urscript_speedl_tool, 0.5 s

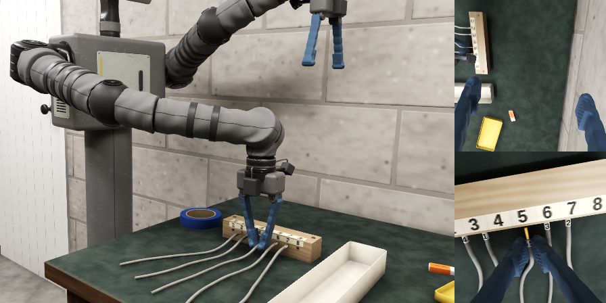R 81 343 873, 2 100 -2, 80 -2 -60, 5. L 246 -61 1083, -1 100 0, 71 0 70, 124. Camera 373, 0 16 99, 100 -3 0

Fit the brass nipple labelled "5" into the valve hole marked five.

speedl(in_tool([0.013, 0.000, 0.000, 0.02, 0.02, 0.04]), a=5) # right
rq_move(255) # right
speedl(in_tool([0.000, 0.000, 0.000, 0.00, 0.00, 0.00]), a=5) # left
rq_move(0) # left
